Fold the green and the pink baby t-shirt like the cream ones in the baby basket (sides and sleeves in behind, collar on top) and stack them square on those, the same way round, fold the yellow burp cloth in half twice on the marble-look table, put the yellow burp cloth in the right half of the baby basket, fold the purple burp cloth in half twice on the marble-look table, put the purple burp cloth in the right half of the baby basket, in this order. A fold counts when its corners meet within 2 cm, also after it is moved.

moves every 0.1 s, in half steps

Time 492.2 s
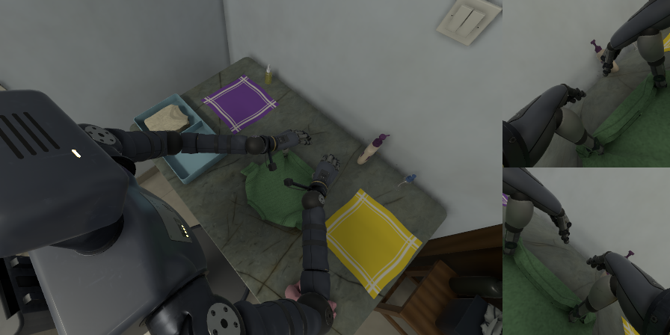C563 R569707349524587544542450576096t515487623i521606624m504606626r487607622l472604602e539668230 L547707373547587518419550469096t515512623i521395624m504394625r488393621l472397603e424674360

R517498514e510488516 L517496514
R517496514e511486517 L517494514
R517494514 L517494514
R516494516 L515494513
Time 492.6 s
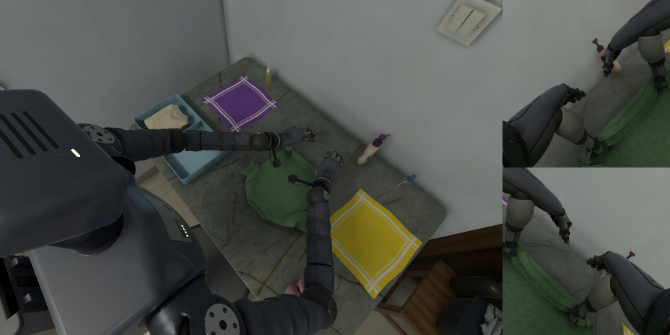C563 R573707352524587544542450576096t515487623i521606624m504606626r487607622l472604602e541666233 L551706377547587518419550469096t515512623i521395624m504394625r488393621l472397603e428671361

R517494514 L515494513
R517494514 L516496516
R517496514 L517496514
R517498514 L517498514
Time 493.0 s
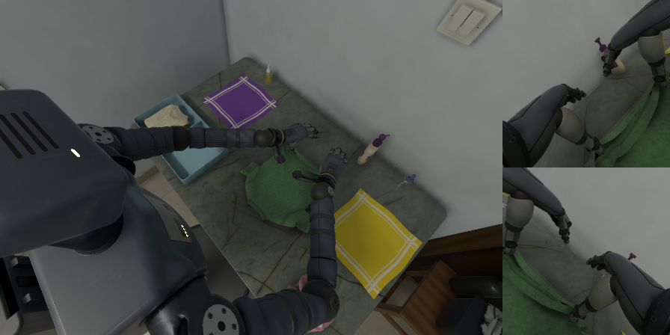C563 R576706355524587544542450576096t515487623i521606624m504606626r487607622l472604602e542664237 L554705380547587518419550469096t515512623i521395624m504394625r488393621l472397603e432669362

R517498514 L517498514
R515500513 L517500514
R515500513 L515502513
R514500512 L512500513
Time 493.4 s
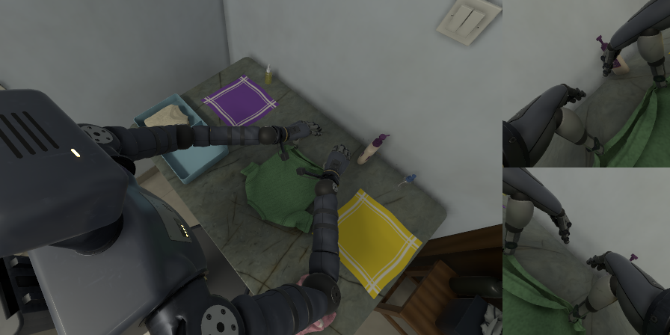C563 R580706359524587544542450576096t515487623i521606624m504606626r487607622l472604602e543662241 L558705383547587518419550469096t515512623i521395624m504394625r488393621l472397603e436667362

R509502508 L508502509
R506502505 L506500505
hold
hold
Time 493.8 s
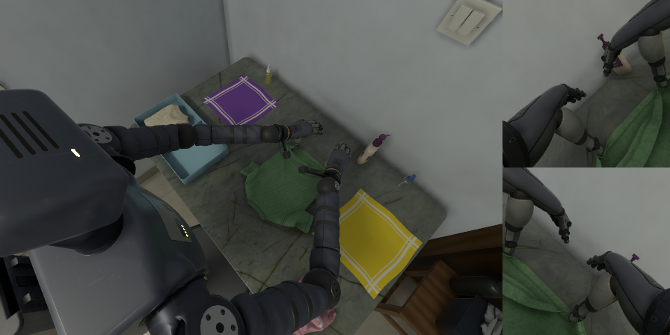C563 R582706360524587544542450576096t515487623i521606624m504606626r487607622l472604602e543662243 L560705384547587518419550469096t515512623i521395624m504394625r488393621l472397603e438666362

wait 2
L500500500
hold
R502500504 L502498501
R508498509 L506494505
R511496517 L511490509500502500500
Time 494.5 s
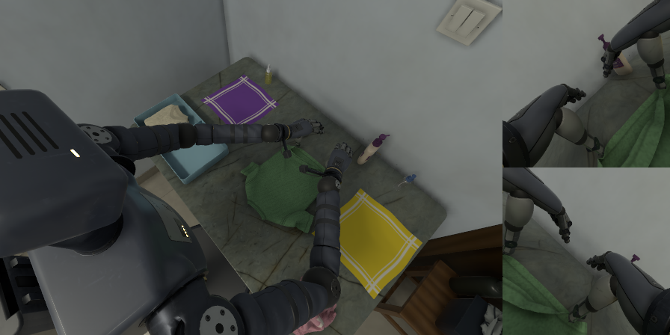C563 R583706361524587544542450576096t515487623i521606624m504606626r487607622l472604602e543661244 L561704385547587518419550469096t515512623i521395624m504394625r488393621l472397603e439666362

R516498524500498500500 L512488513
R515496523 L511484512500502500500e511478517
R506492515500498500500 L506484505
R492488506 L494484498
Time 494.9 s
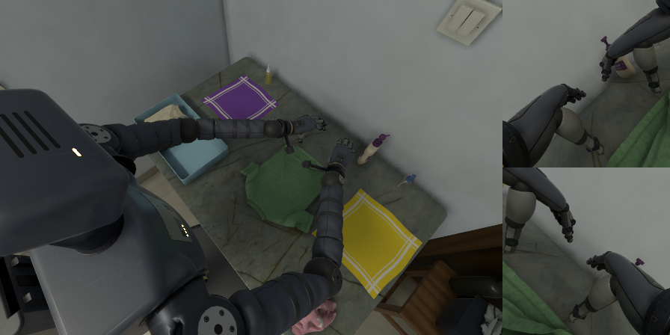C563 R585705366523587544541450577096t515487623i521606624m504606626r487607622l472604602e544658250 L563701387547587517419550470096t515512623i521395624m504394625r488393621l472397603e441662365

R483484496 L482486485
R475482487 L471490476
R467482483 L466492472
R466488482 L465494470
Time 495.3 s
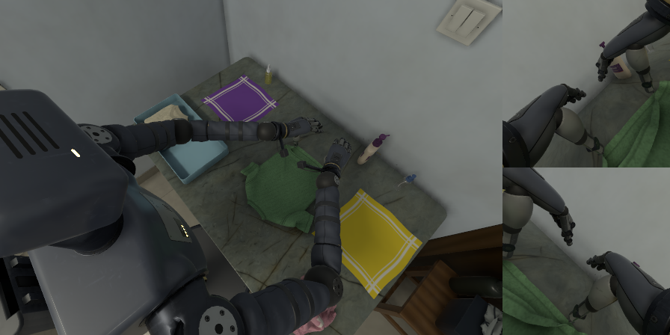C563 R579701363523587544541450576096t515487623i521606624m504606626r487607622l472604602e544660245 L556699382547586517419550470096t515512623i521395624m504394625r488393621l472397603e434665366

R467494483 L468500470
R469502481e497512476 L468506473
R467506480e495514475 L466510472
R469510481e490516478 L469514471
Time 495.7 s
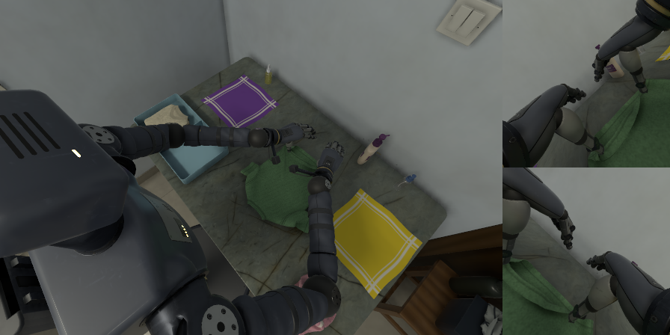C563 R571701359523587544541450576096t515487623i521606624m504606626r487607622l472604602e543663240 L549701375547587517419550470096t515512623i521395624m504394625r488393621l472397603e427669365

R473512485e489516483 L476516479
R482514490e491512489 L483518486
R493522496 L494524492
R498522499 L500522497
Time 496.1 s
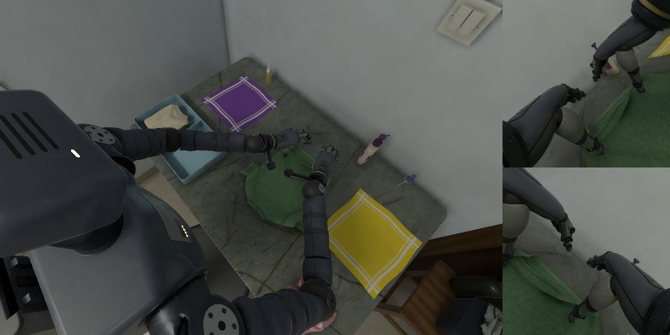C563 R568705357523587544541450576096t515487623i521606624m504606626r487607622l472604602e541666237 L546705372547587517419550470096t515512623i521395624m504394625r488393621l472397603e423672362

R500520500 L500520500
R500512500 L500514500
R500506500 L500506500
hold
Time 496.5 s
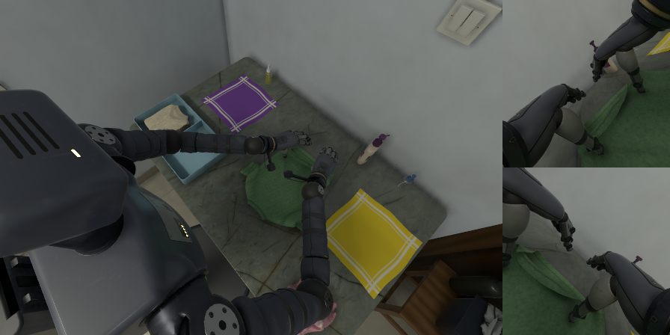C563 R568708357523587544541450576096t515487623i521606624m504606626r487607622l472604602e539667237 L546707372547587517419550470096t515512623i521395624m504394625r488393621l472397603e423673361

hold
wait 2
R500500503 L502500504
R502500507 L505500507
R504500511 L507500511
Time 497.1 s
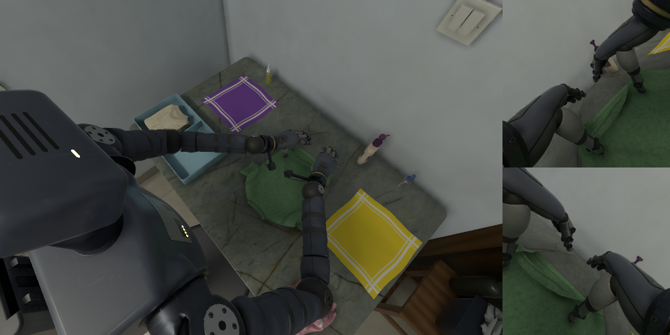C563 R569708358523587544541450577096t515487623i521606624m504606626r487607622l472604602e539667238 L547708373547587517419550470096t515512623i521395624m504394625r488393621l472397603e424673361

R507498514 L510498513500502500500
R508500515 L511498517
R509500518 L512500520
R507500519 L512498520
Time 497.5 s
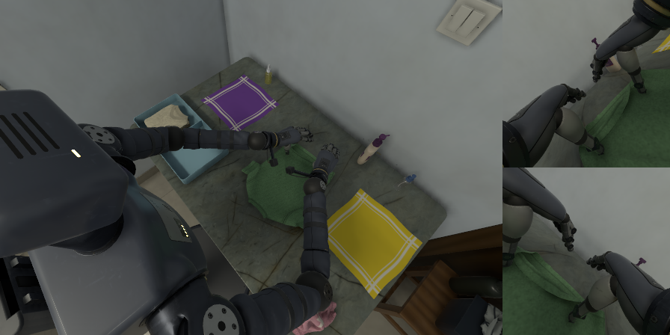C563 R570708362523587544541450577096t515487623i521606624m504606626r487607622l472604602e539666242 L549707378547587517419550471096t515512623i521395624m504394625r488393621l472397603e426671363

R509498521 L513498522
R510498519 L512498520
R509498518 L512496520
R509498518 L512496520
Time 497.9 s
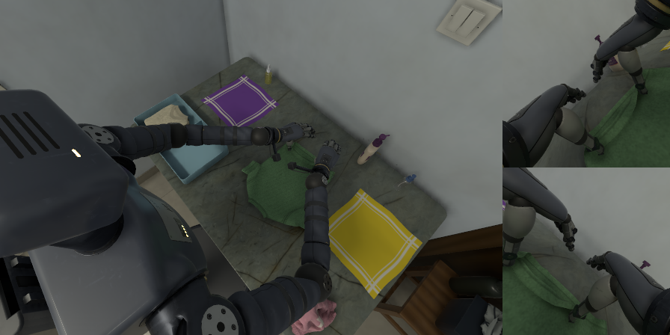C563 R572707366523587544541450577096t515487623i521606624m504606626r487607622l472604602e539665247 L552707382547587517419550471096t515512623i521395624m504394625r488393621l472397603e429668364

R509498518 L512496520
R509498518 L512498520
R509496518 L510498522
R509498518 L512498520
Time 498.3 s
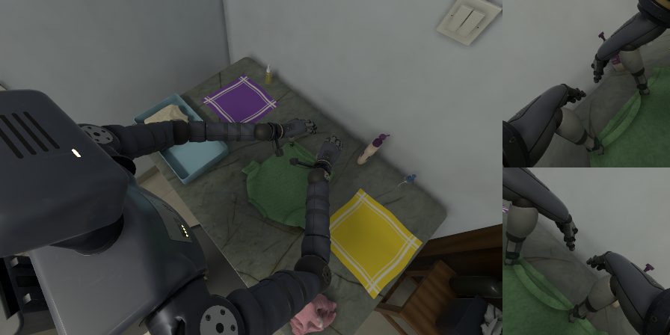C563 R574707370523587544541450577096t515487623i521606624m504606626r487607622l472604602e539663252 L554707387547587517419550470096t515512623i521395624m504394625r488393621l472397603e432666366

R507500516 L512498520
R507498516 L513498522
R506498515 L512500520
R506500515 L512498520
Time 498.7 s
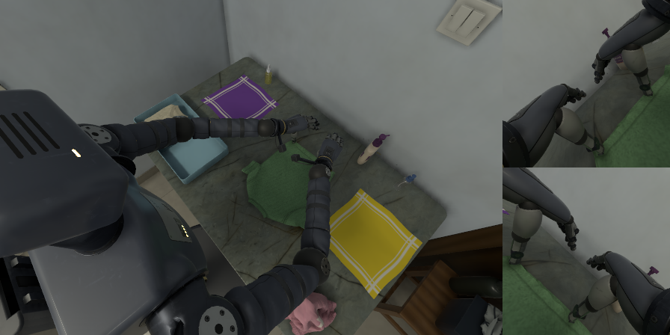C563 R576707373523587544541450577096t515487623i521606624m504606626r487607622l472604602e538661256 L557706392547587517419550470096t515512623i521395624m504394625r488393621l472397603e436663367

R507498514 L512500520
R507498514 L513498519
R507500511 L510498516
R504500508 L507498511
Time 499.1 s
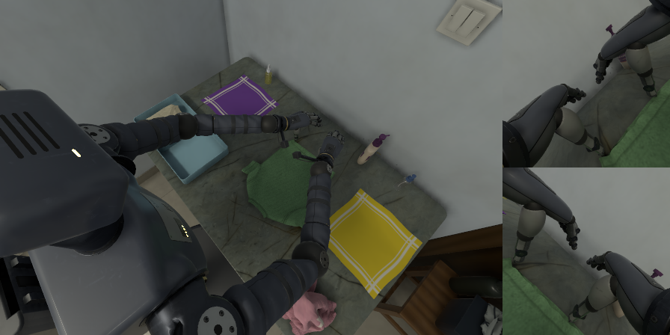C563 R577707376523587544541450577096t515487623i521606624m504606626r487607622l472604602e538660260 L560706396547587517419550470096t515512623i521395624m504394625r488393621l472397603e440660368

R500498506 L504500508
hold
hold
hold
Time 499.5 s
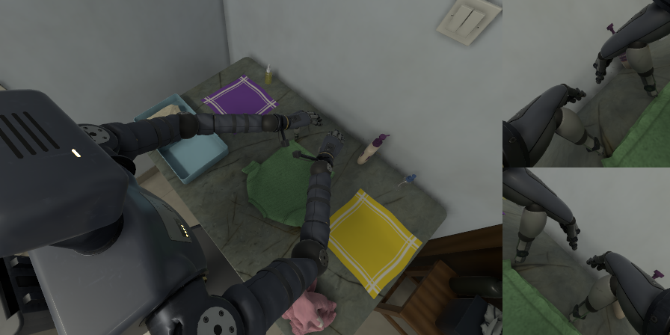C563 R577707377523587544541450577096t515487623i521606624m504606626r487607622l472604602e538659261 L560706396547587517419550471096t515512623i521395624m504394625r488393621l472397603e441659368

R502490494497498500500t500508502i500492502m500492500r500491500l500494503 L498488499500502503500t500492502i500508501m500508500r500509500l500507504
R504476485495496503500t500512501i500488501m500488499r500488500l500491505 L494476498499504507500t500488502i500512501m500512500r500512500l500510505e494466532
R507464477490492505500t500512501i500488501m500489500r500488500 L487462494497506510500t500486501i500511500m500512500r500512500l500510505e490448546
R508458472488488505500t500511500i500490499m500488500r500488500l500494503 L483456489494510513500t500489500i500506499m500512500r500512500l500511503
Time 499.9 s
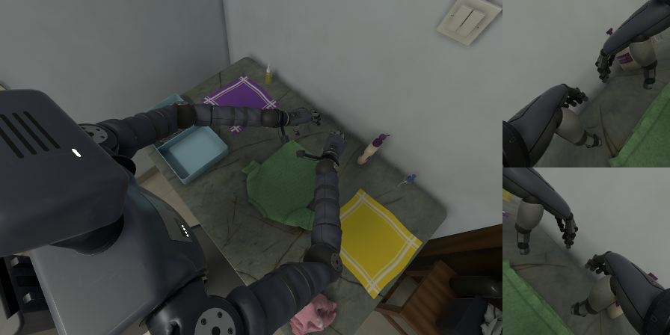C563 R578701373519589540538455581079t515500624i521593626m504594625r487594622l472595607e544654257 L558700395543589514415545473077t515499625i521408626m504406625r488406621l472408608e439653374

R507460467486484504500t500512500i500490500m500488500r500488500l500492503 L477458481497514516500t500491499i500508499m500512500r500512500l500511502
R508466462483480504500t500512500i500489500m500488500r500488500l500491502 L471464473497516516500t500490500i500511500m500512500r500512500l500513500
R509470461483478504500t500511500i500488500m500488500r500488500l500489501e551402480 L464470462498516514500t500489500i500511500m500512500r500512500l500511500
R511472459485478503500t500510500i500489500m500488500r500488500l500488500 L461472457498518514500t500489500i500511500m500512500r500512500l500510500
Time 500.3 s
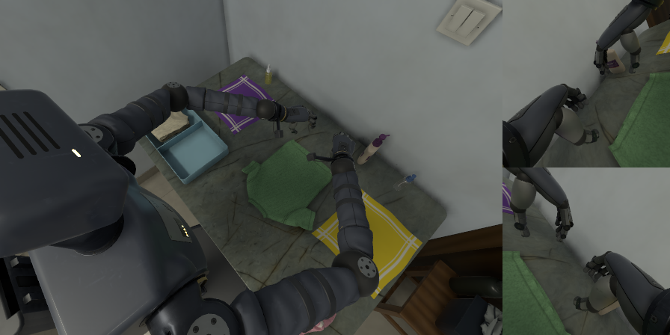C563 R580694365512594532526466590050t515514625i521579626m504579625r487579622l472583609e556636252 L551693388533594508408534483051t515487625i521420626m504421626r488422622l472424609e435641383

R511474462487478502500t500510500i500494500m500494500r500495500l500489500 L459476450498518514500t500490500i500512500m500512500r500512500l500505500
R511476465487480502500i500495500m500495500r500495500l500496500e519442490 L460476448500516513500t500490500i500512500m500505500r500505500l500504500
R510480467485480503500t500503500i500496500m500497500l500497500 L460478442500516513500t500491500i500506500m500506500r500505500l500503500
R506482465485476503500i500498500m500499500l500498500 L459480437498518514500t500496500i500504500l500503500
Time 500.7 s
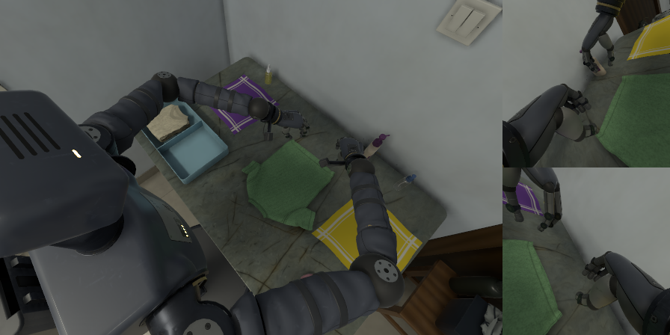C563 R582689356506597523512476596036t515521625i521572626m504572625r488572622l472575609e561623249 L541688376525597504403525495029t515475625i521432626m504431626r488431622l472429609e429634388

R506482468486476504500t501509498i500494499m500497499 L460482435498518514500m500501500
R506486471486476504500t500501500i500499500m500499500 L463486435498518514500t500493498i500505499m500502499e492472509
R505488475486476501500 L468488439497518513500t500498500i500501500m500501500
R504490480486476501500 L474490441498518514500i500499500
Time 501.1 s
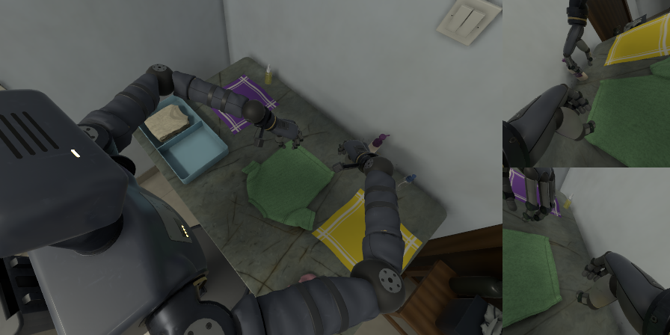C563 R583686350501599513494487599032t515523624i521570625m504571625r488572622l472574609e561624247 L533685362515599500401515508022t515472624i521435625m504433625r488433622l472431609e427629389

R502492486487478502500 L481494445500516513500
R501494490490482502500 L489496451499514510500t500501500i500499500
R501496493492486501500 L496498452499512507500
R500498494496490499500 L501500449499510504500
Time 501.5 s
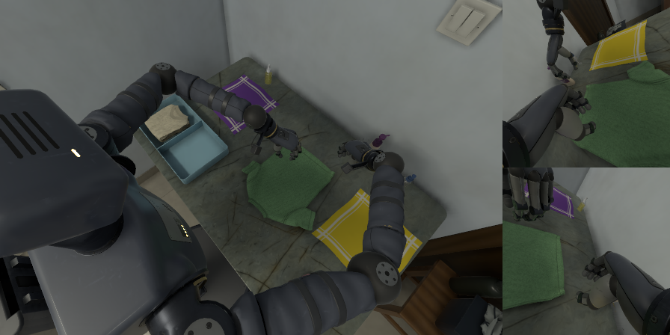C563 R584685347499600506481493598033t515523624i521570626m504571625r488572622l472574609e560624250 L531684350508600499402508518025t515473624i521433626m504433626r488433622l472431609e430627389

R500498494498492499500 L506500443499508504500
R501498493497494500500 L511500441502508504500e536500488
R500498494496494499500 L516498438500508503500e544496485
R498498496497492497500 L519500435500508503500
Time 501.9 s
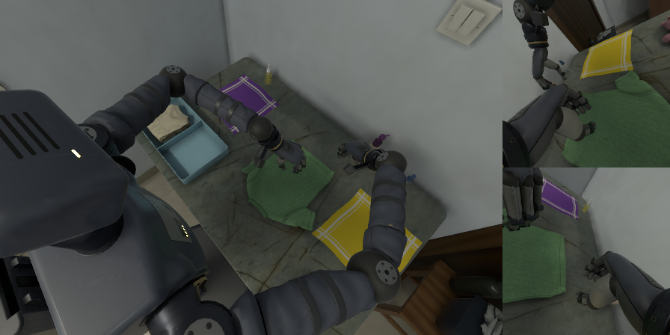C563 R584685346499600504476496597033t515523624i521570626m504571625r488572622l472574609e560624251 L533684337505600499403505524025t515473624i521433626m504433626r488433622l472431609e438627386

R498498496498492499500 L524500431500508503500
R501498496497494500500 L529500428500508503500
R500498494497494500500 L535498427502506501500
R500498497498494499500 L539500426502506501500
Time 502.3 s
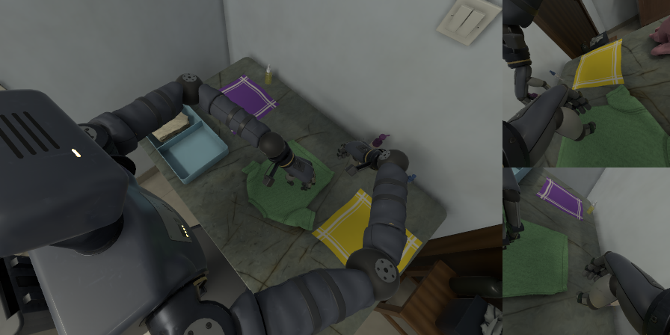C563 R583685345500600503471497596033t515523624i521570626m504571625r488572622l472574609e560624252 L540684321503600500405503530025t515473624i521433626m504433626r488433622l472431609e451629380

R500498497498492499500 L543500424500508503500
R498498499497492500500 L547500422500508503500e569496446
R498498499497494500500 L546498429502508501500
R500500500498494499500 L544498438502506501500
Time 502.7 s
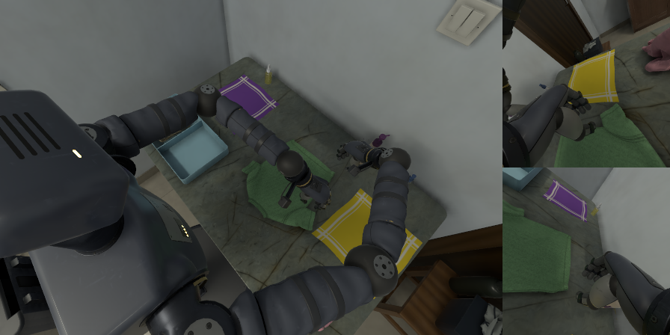C563 R583684345500600501466499594033t515523624i521570626m504571625r488572622l472574609e559624253 L550684305501600500407500535025t515473624i521433626m504433626r488433622l472431609e466629368

L537498453499504502500
R500500500498498499500 L528500466500504500500
L515500482
R500498500500498500500 L505500494500500500500
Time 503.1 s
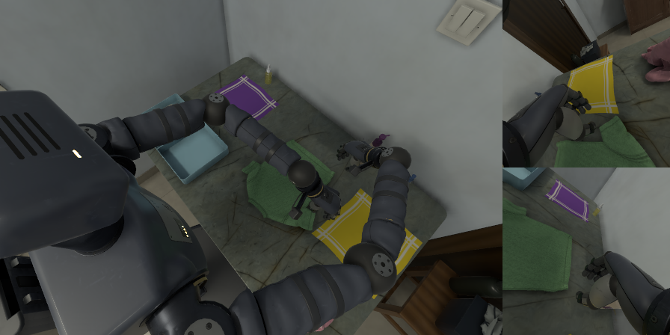C563 R584684345500600500464500593033t515523624i521570626m504571625r488572622l472574609e559624254 L556684298500600501407500538025t515473624i521433626m504433626r488433622l472431609e473629360

hold
hold
hold
R497506500 L498506499
R497520500e502512501 L498518499e499516502
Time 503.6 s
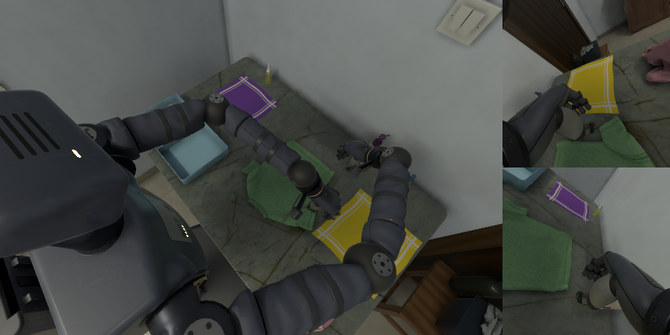C563 R583685345500600501464500593033t515523624i521570626m504571625r488572622l472574609e559624255 L556685298500600500407500537025t515473624i521433626m504433626r488433622l472431609e473629360

R500534500e502530501 L500534500e502532501
R502546501e499544502 L502546501e500544500
R502550501e497546503 L502550501e498546499
R500544500e499542502 L500544500e500542500
